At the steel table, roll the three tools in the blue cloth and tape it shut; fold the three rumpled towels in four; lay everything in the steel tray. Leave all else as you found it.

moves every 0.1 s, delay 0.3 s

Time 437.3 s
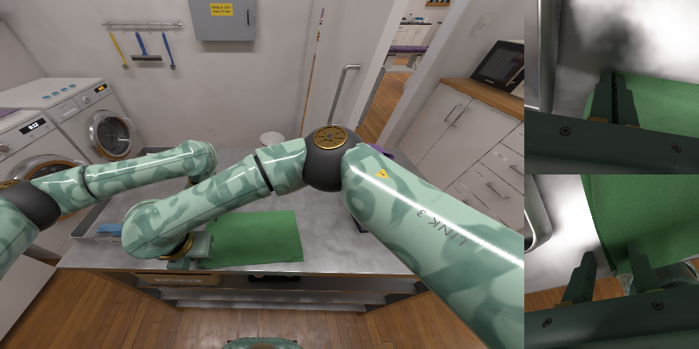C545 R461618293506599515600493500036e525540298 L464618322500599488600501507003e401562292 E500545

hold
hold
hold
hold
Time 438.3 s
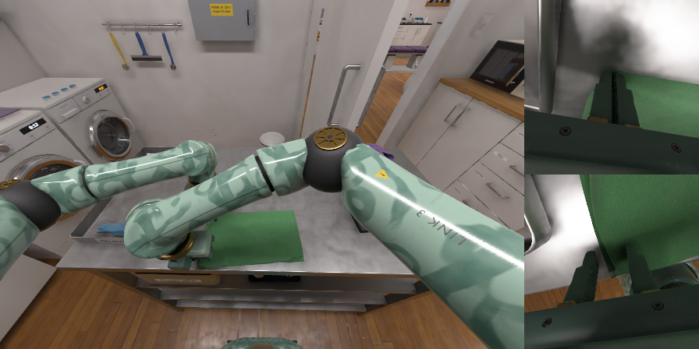C545 R462619294506599515600494500028e526541298 L464618322500599488600501507003e401562292 E500545

R504503501500500500496
R504503501
R503503500500500499496
R503503500
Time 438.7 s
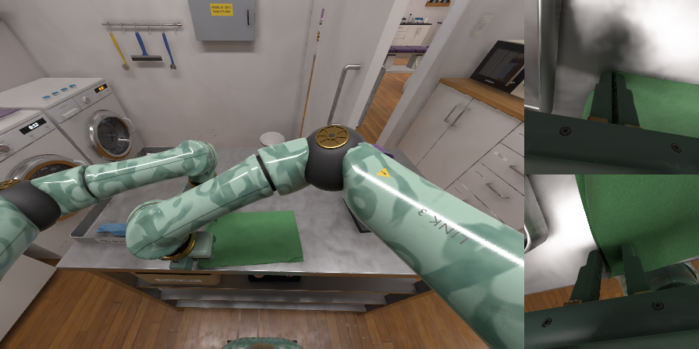C545 R463619294506599515600494500020e526540299 L464618322500599488600501507003e401562292 E500545

R503503500500499500495
R503503500
R503503500500500500497
R503503500
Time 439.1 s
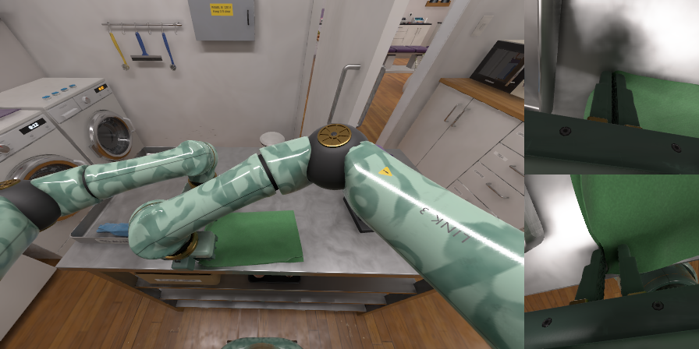C545 R464618294507599516600493500012e527540299 L464618322500599488600501507003e401562292 E500545

R503504500500500500495
R503503500
R503503500
hold
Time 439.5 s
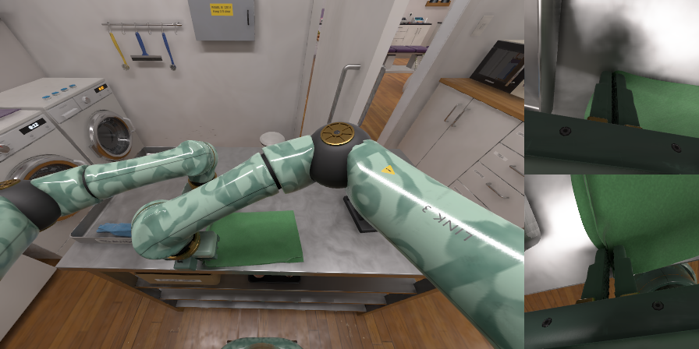C545 R465618294506599516600494500003e528540300 L464618322500599488600501507003e401562292 E500545

R501504500
hold
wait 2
R501502500 L499502500
R501500500 L499500500
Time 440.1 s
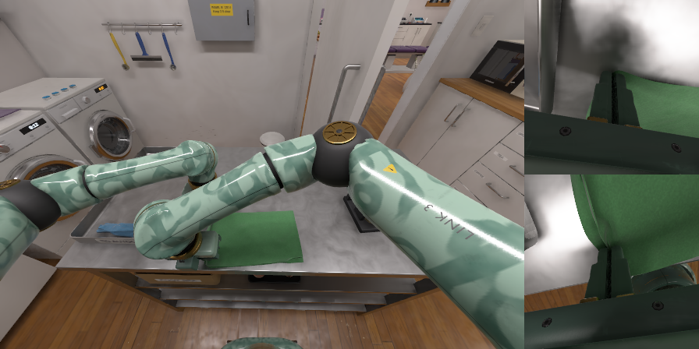C545 R465618294506599516600494500003e529539300 L463618322500599488600501507003e401562292 E500545

R501496501 L500496501
R501491502500500501500 L501491502500501500500
R501487502 L502488503
R501486502500500501500 L503486504
R501485505500500501500 L502485506500501500500
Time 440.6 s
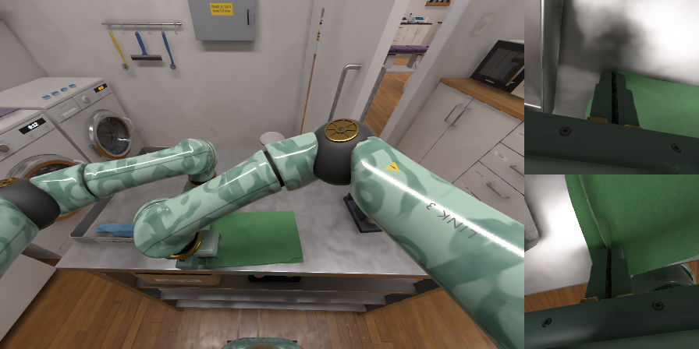C545 R466617294506599516600494500002e529539300 L464617322500599488600501507003e402561292 E500545

R501484508500500501500 L502484508
R500483511 L502483512500501500500
R500482514500500501500 L501482515
R499481517 L501482518501501500500
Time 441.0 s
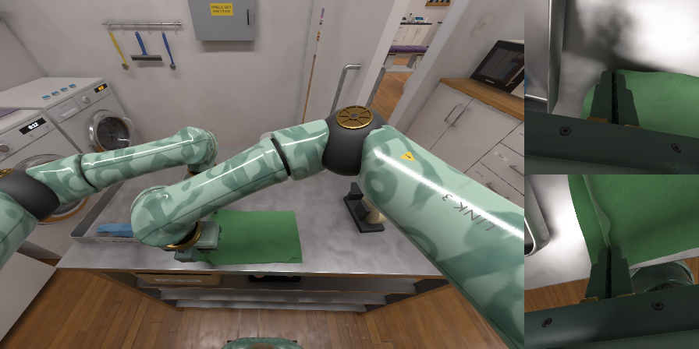C545 R466611296504599516600496500002e531535301 L464611324500599488600501505003e402557294 E500545

R499482518500500501500 L501481519
R499481519 L501480520501501500500
R500481520501500501500 L500481520501501500500
R500481519 L501481520501501500500
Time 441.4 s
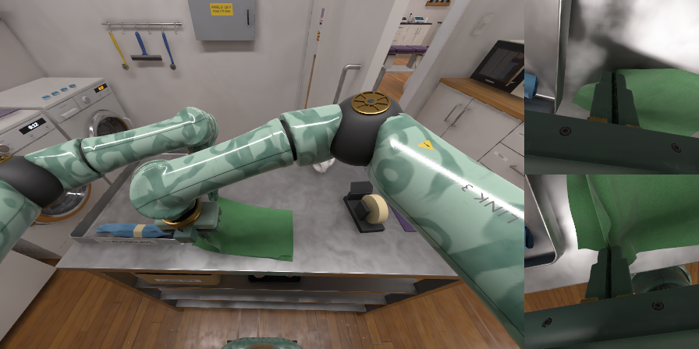C545 R466603303503599516600497500002e534531301 L465603331500599488600501504003e405553297 E500545

R499480519 L500481520501501500500
R499481519500500501500 L501481519502501500500
R499481519 L500481519502502500500
R500482517501500501500 L501483517
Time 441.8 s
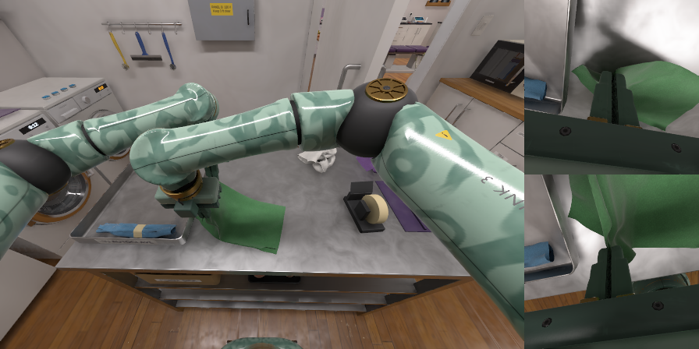C545 R466594312502599516600498500002e536527302 L465594340500599489600500502003e410547300 E500545

R500485514 L501485515
R500490510 L501489510
R500494506 L500493506501500500500
L500497503
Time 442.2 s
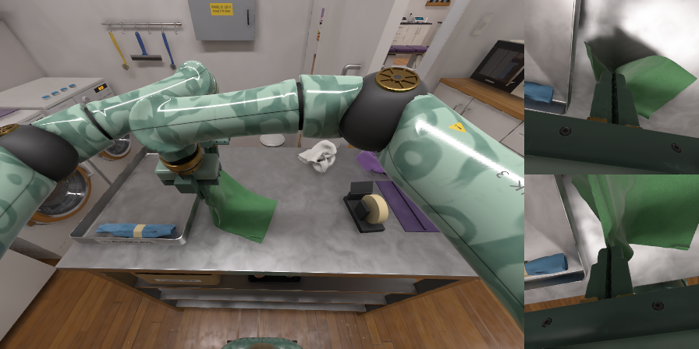C545 R466586320501599517600499500002e537525301 L465586348500600490600500501003e415542302 E500545

hold
R500499499
hold
hold
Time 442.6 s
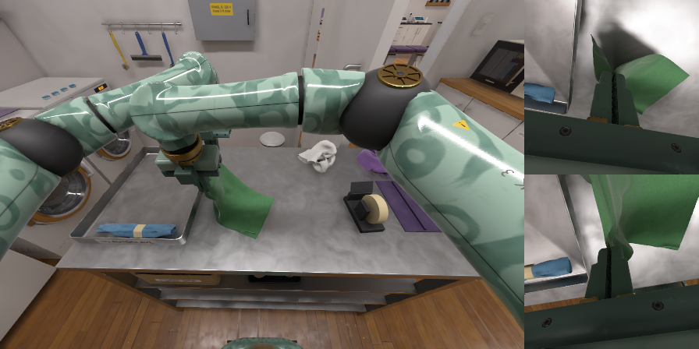C545 R466584322501599517600499500002e537524301 L465584351500600491600500500003e418540303 E500545

hold
hold
hold
hold
hold
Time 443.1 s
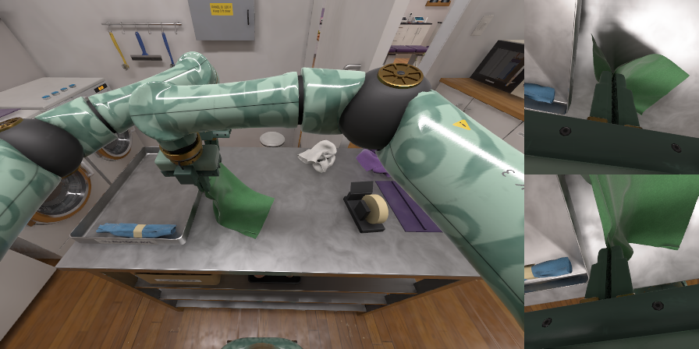C545 R466584322501599517600499500002e537524301 L465584351500600491600500500003e418540303 E500545

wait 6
R500500499500500501510
R500500499500500501509
R500499500500500500510
hold
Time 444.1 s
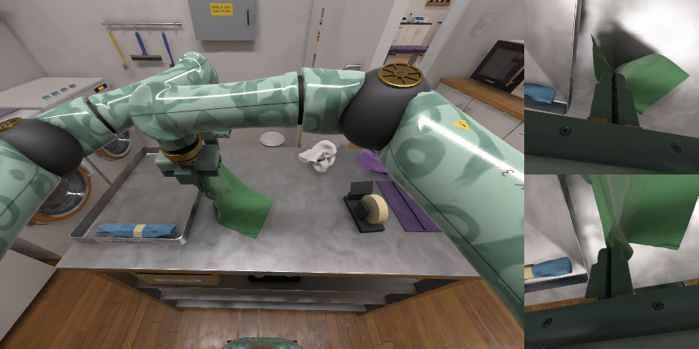C545 R466584322501599517600499500002e537524301 L465584351500600491600500500003e418540303 E500545

R501499499500499500507
R505500500500497500500
R510501501499494500500
R517503501498490499500
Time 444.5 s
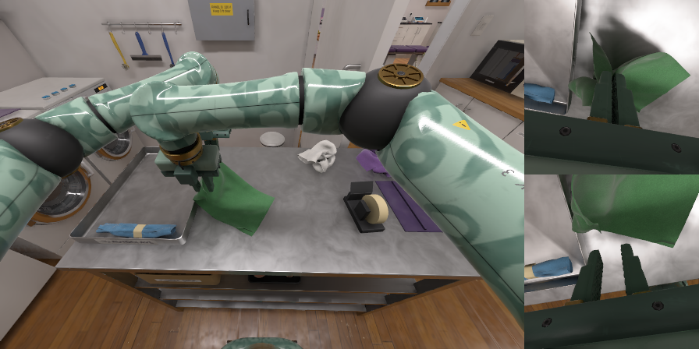C545 R465584322500599517600500500022e537524301 L465584351500600491600500500003e418540303 E500545

R522504502497487498500
R524506503497485498500
R524508505497484498500
R524510506497483498500
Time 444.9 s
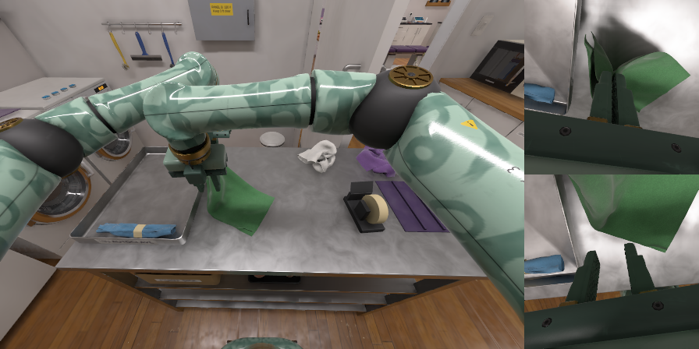C545 R470585323499599516600499509030e542525303 L465584351500600491600500500003e418540303 E500545

R522511507497482498500
R519513509498483499500e517520504
R517514509498483499500e514522503
R517515510498483499500
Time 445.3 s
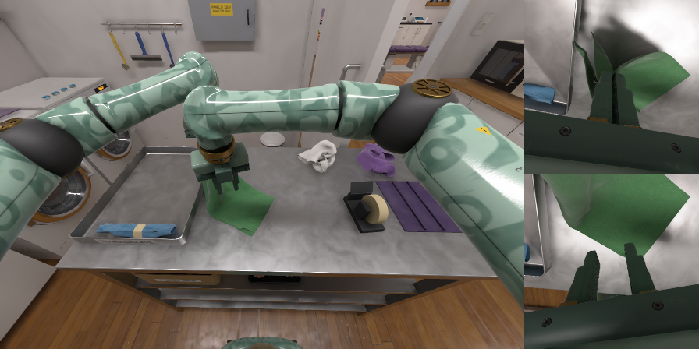C545 R480588325499599511594497534030e552530306 L465584351500600491600500500003e418540303 E500545

R517515510498483499500
R517514510499483499500
R518514510499483499500
R517514509499483499500
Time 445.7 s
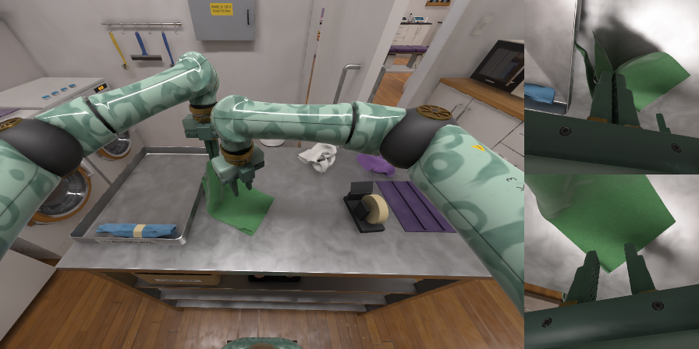C545 R489595330498600507582498558030e560539307 L465584351500600491600500500003e418540303 E500545

R517515509498483499500
R518515510498483499500
R517514510499483499500
R515512509499485499500
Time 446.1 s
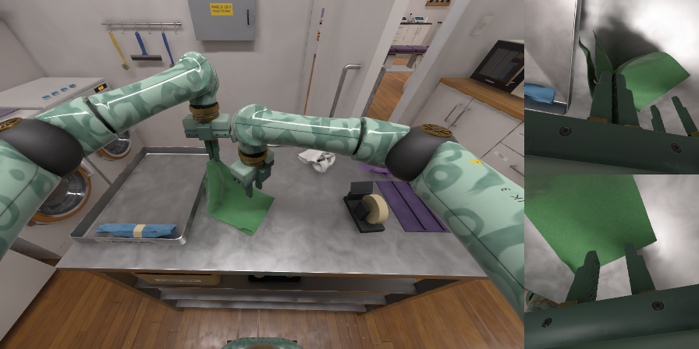C545 R496601334498600504563498577030e566546307 L465584351500600491600500500003e418540303 E500545

R513511508499487499500
R509508505500491500500
R506504503500495500500
hold
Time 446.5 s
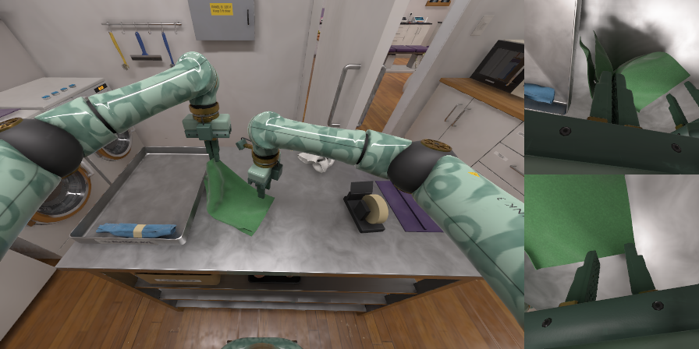C545 R504608339499600501542500591030e569552306 L465584351500600491600500500003e418540303 E500545

R500500500500499500500
hold
hold
hold
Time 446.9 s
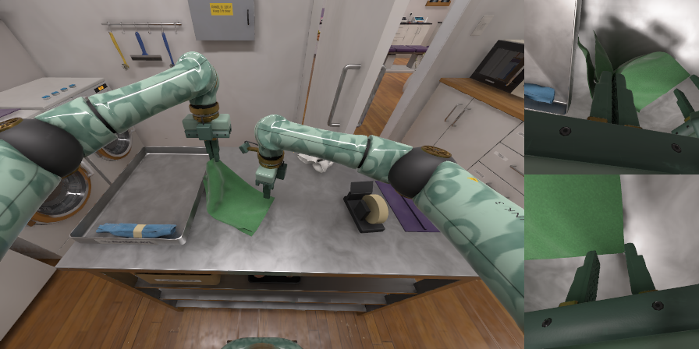C545 R507610340499600500533500594030e571554305 L465584351500600491600500500003e418540303 E500545

hold
hold
R501502499499503500500
R502505499499507500503
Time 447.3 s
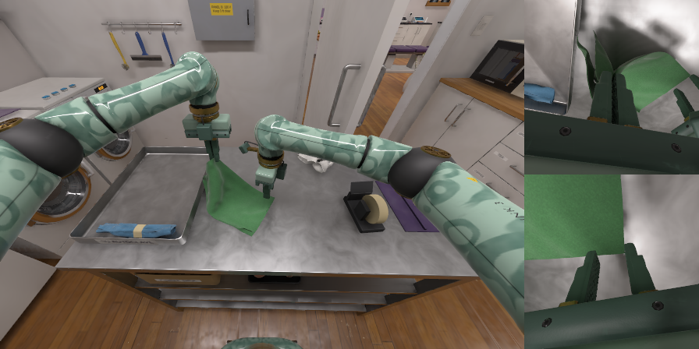C545 R507611340499600500532500595030e571554305 L465584351500600491600500500003e418540303 E500545

R502509500498510501500
R502511501497510501500
R502511500498507501500
R501510499499504501500
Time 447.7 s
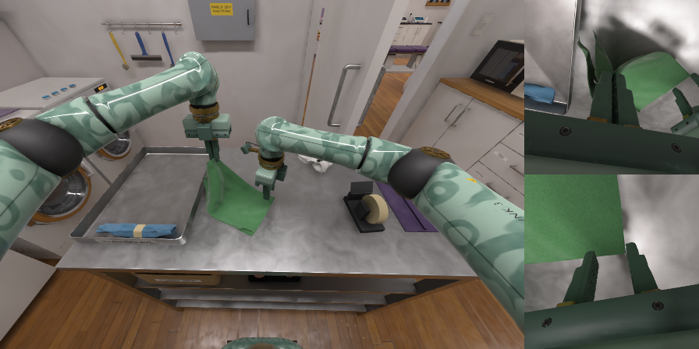C545 R507612340499600499539502592033e571555305 L465584351500600491600500500003e418540303 E500545

R500507500
R500504500
R500502499
hold
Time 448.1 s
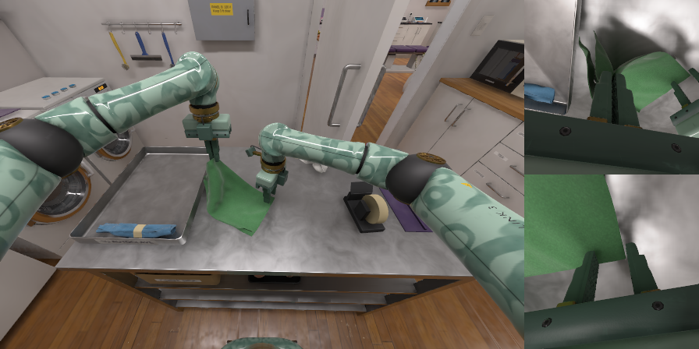C545 R508617341498600496547505588033e571557305 L465584351500600491600500500003e418540303 E500545

hold
hold
R500501499
R500502499
R500502500
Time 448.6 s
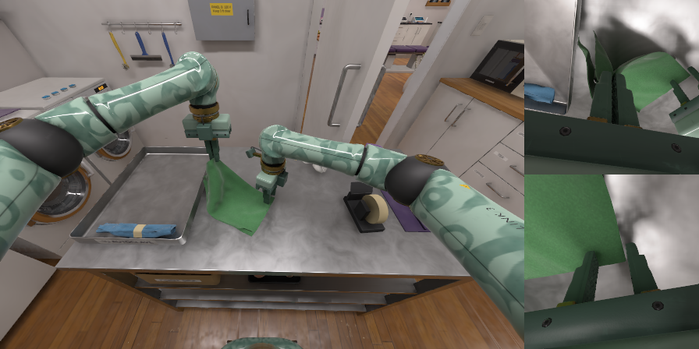C545 R508618341497600496547505588033e571558304 L465584351500600491600500500003e418540303 E500545

R500503500
R500503499
R500503499
hold
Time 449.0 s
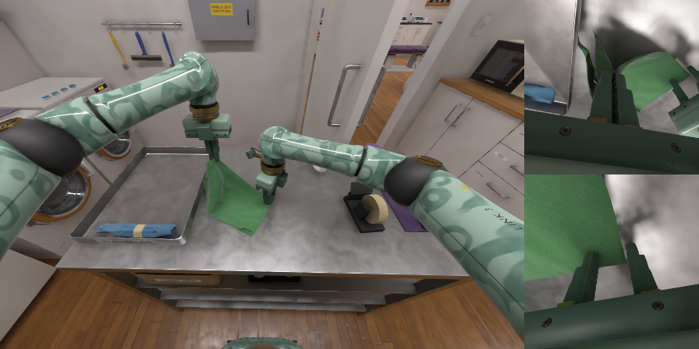C545 R508619341497600496547505588033e571559304 L465584351500600491600500500003e418540303 E500545

hold
R500503499500500500495
R499503498
R499503497500500500495
R499503497
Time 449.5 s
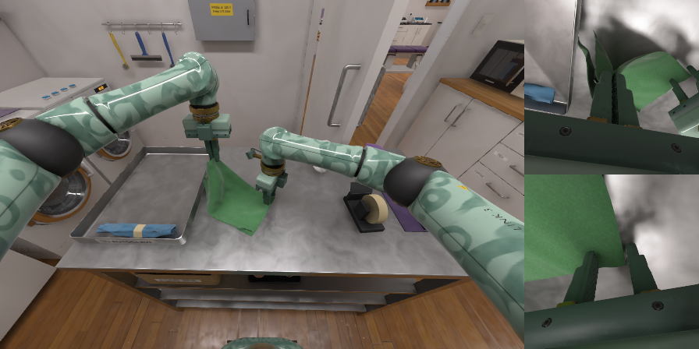C545 R508619341497600496547505588033e571559304 L465584351500600491600500500003e418540303 E500545

R499503497500500499495
R499502496
R499503497500500500495
R499503497
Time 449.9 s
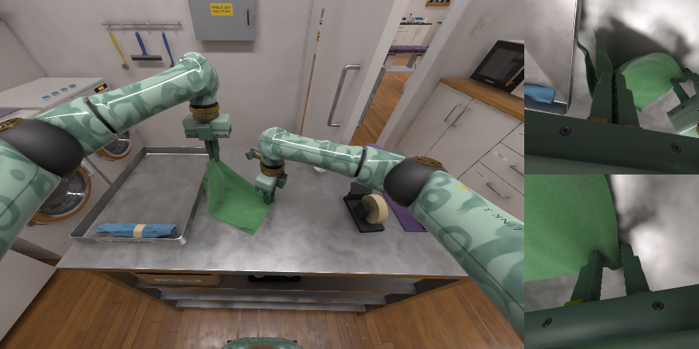C545 R507619340497600495547505588018e571559304 L465584351500600491600500500003e418540303 E500545

R499503496500500500495
R499503496
R499503497500500500494
R499503497500500500494
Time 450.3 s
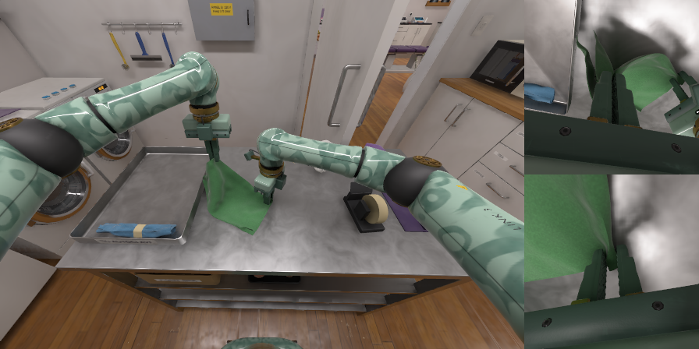C545 R507619339498600496547505588011e570559304 L465584351500600491600500500003e418540303 E500545

R499503497500500500495
R500503498500500500495
R500503499500500500495
R500503499
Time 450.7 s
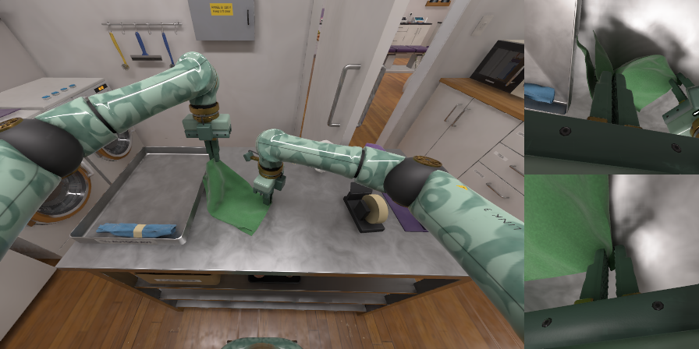C545 R506619338497600496547505588009e571559304 L465584351500600491600500500003e418540303 E500545

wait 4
R502499499500499499500 L500499499
R505493498500497499500 L500497497
R508484497501495500500 L500495494501501500500
R511474495501494500500 L500493490
R513468492500492499500 L500492485
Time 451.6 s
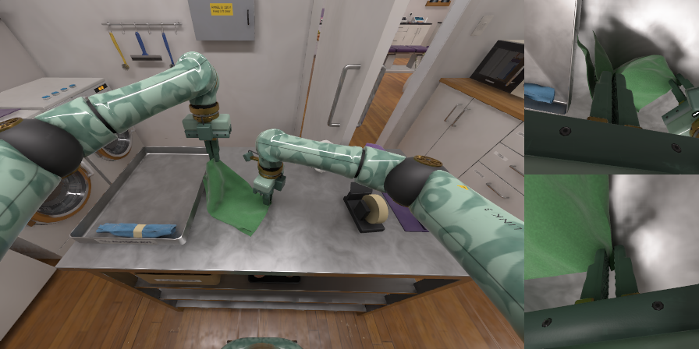C545 R506619337498600496547505588008e571558304 L465584350500600491600500500003e417540303 E500545

R514464489499490499500 L500491480501500499500
R514463486499488500490 L500491476
R513464482498488500500 L500492472499500500500
R513464481497488500500 L500492470
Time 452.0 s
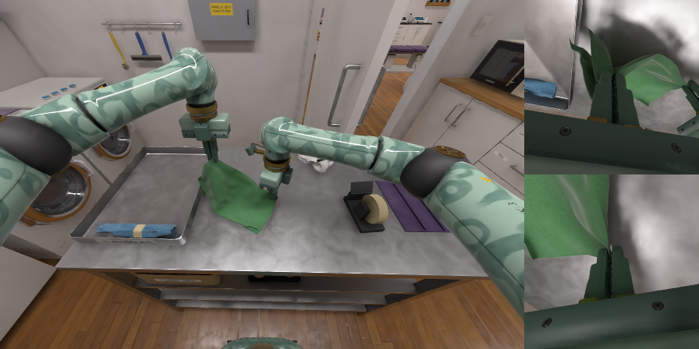C545 R511609336499600497538504592004e576553305 L465581346500600492600500500003e414539302 E500545

R514464480497488500500 L500491469
R513466480498488499500 L500492469
R512467478498488499500 L500492467498500500500
R510472474496490500500 L500494466497500500500
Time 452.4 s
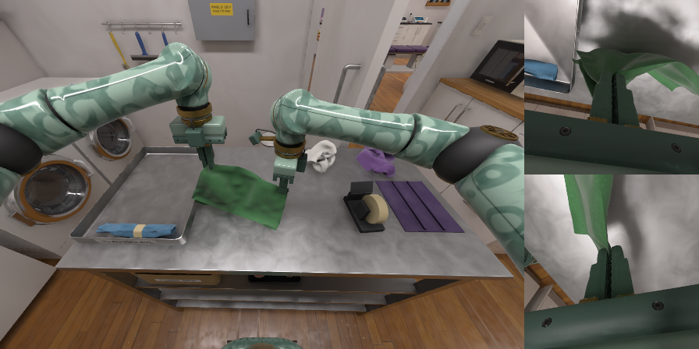C545 R517592329499600495521505598003e584542304 L465578335500600493600500500003e407536298 E500545

R508479470495492500500 L500496464497500500500
R506488465495495500500e509492495 L500498461496500500500
R503496460495498499500 L499499458495500500500
R501500458495499499500 L499500457494500500500
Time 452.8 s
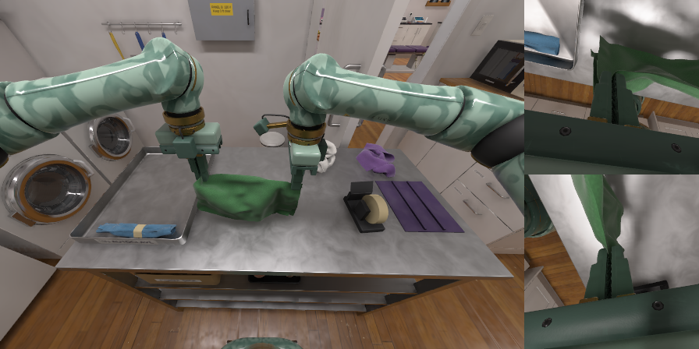C545 R522579319500600492505508600003e590533302 L466575321500600491600500500003e401532295 E500545

R500501456494500500500 L499502456494500501500
R500503456494500500500 L500504457494500501500
R501506457494500500500 L500505458494500500500
R500511463495500500500e502510501 L500510463495500500500
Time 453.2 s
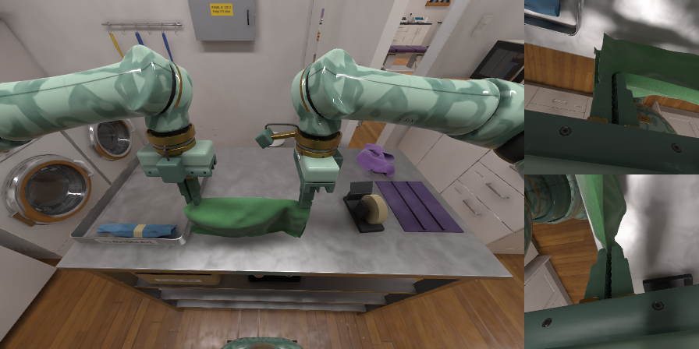C545 R523576303501599486500514599003e594530300 L465575303501599486600499500003e397530292 E500545

R500518469496500500500e499518503 L500517470496500500500
R500525480497500500500 L500525481
R500529493 L500530493
R500529506501500500500 L500530506501500500500
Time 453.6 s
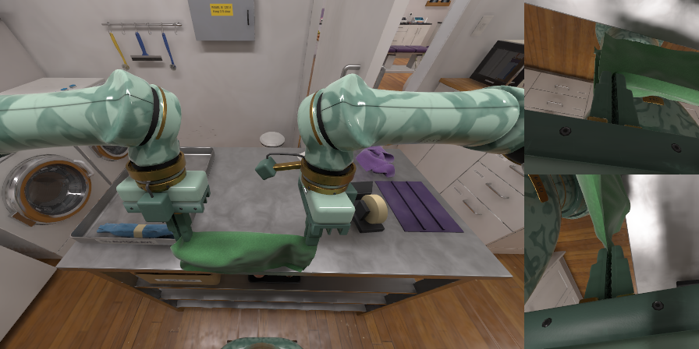C545 R523579286500598479500521598003e595531299 L466578285500598479600500500003e394531290 E500545

R500526517503500500500 L500526517503500500500
R500519529505500501500 L501519528505501499500
R500513537507500501500 L501514537507501499500
R500511541508499500500 L501511541507500500500
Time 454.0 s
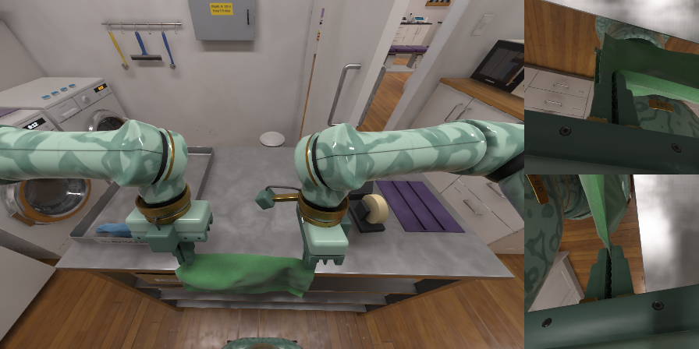C545 R523591282501597477500523597003e595540300 L466590282500597477600500500003e394539291 E500545

R499510542508499500500e497511500 L501510542507500500500
R499509543507500500500e496512500 L501510542507500500500
R500509542506500500500 L501510542506500500500e508512504
R500510542505500501500 L501510542505500500500e508514504
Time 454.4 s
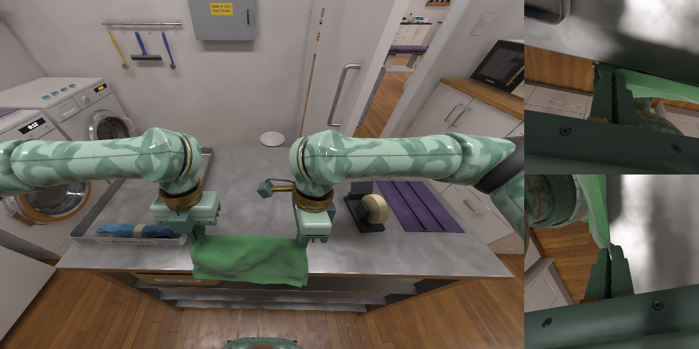C545 R523598296501599485500515599003e595545300 L466597297500599485600500499003e395545291 E500545

R499510542505500501500 L500510542505500500500
R499510543505500500500 L501511542505500500500
R499510542505500500500 L501511541505500499500
R499510542505500501500 L501510541504500499500
